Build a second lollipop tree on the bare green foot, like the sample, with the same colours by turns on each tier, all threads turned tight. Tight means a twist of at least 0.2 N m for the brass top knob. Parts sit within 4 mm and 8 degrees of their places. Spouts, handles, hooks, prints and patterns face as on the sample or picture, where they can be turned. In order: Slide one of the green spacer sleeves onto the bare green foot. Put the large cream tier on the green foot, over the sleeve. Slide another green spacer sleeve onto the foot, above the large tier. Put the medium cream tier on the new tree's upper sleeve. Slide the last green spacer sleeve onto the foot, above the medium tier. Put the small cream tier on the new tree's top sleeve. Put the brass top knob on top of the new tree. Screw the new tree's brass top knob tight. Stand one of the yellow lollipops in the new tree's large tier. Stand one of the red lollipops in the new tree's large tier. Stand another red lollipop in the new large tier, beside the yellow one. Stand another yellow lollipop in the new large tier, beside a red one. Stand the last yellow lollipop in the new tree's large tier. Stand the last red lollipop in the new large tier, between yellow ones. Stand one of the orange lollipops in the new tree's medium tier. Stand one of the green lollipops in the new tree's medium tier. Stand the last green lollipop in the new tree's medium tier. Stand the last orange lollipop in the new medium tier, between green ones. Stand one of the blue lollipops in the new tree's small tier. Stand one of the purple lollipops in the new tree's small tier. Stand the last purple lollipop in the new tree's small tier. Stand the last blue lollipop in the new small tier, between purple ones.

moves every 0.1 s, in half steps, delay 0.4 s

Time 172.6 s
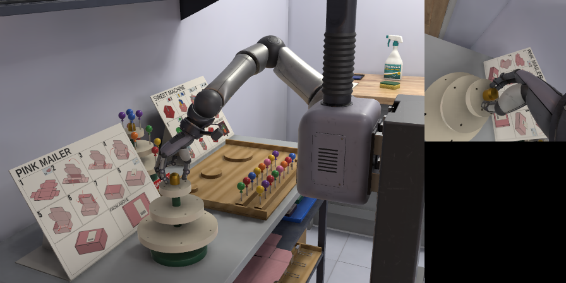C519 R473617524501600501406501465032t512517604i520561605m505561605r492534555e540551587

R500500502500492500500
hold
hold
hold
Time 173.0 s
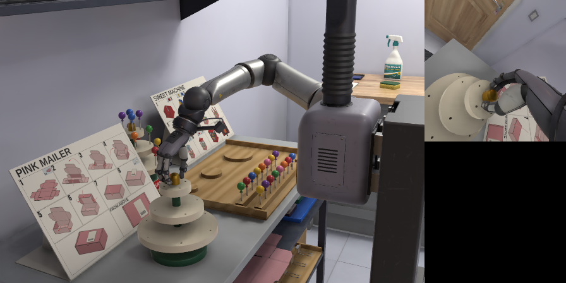C519 R473617523500600500428500431032t512517604i520561605m505561605r492534555e539565594

hold
R500500498500502500500t500503500i500496500m500497500
R500500498500504500500t500505500i500495500m500496500
R500500496500506500500i500495500m500496500
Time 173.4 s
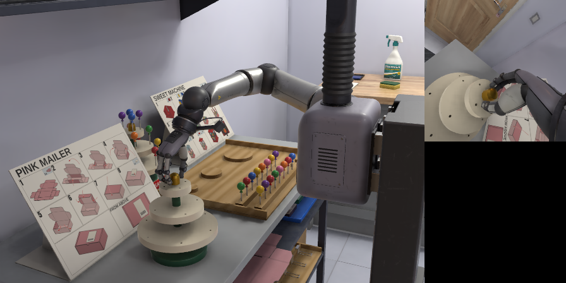C519 R473617524500600500430500428032t512517604i520561605m505561605r492534555e538572596

R500500496500508500500t500504500i500495500m500496500
R500500498500508500500t500504500i500495500m500496500
R500498498502512500500t501500500i500499500m501500500
R500500498502536500500t501511497i499495498m500496498r500500499
R502500498500564500500t502523492i498489496m499491496r500500498
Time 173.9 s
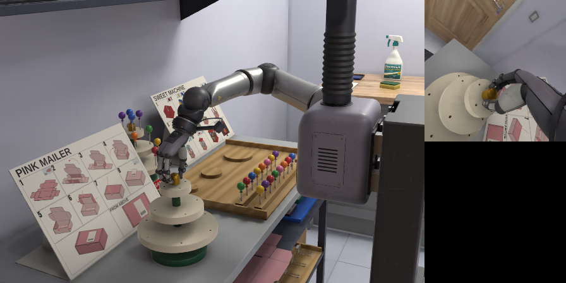C519 R473617524500600500428500430023t513521604i520556605m505557605r492534555e538571596

R502500498500592500500t504530487i497485494m499487494r500500497e488458476
R500498498500610500500t504526490i498486495m500490496
R498498496500622500500t505521493i498487496r500500498
R498498496500626502500t505524491i498485495m500489496r500500498e445464427
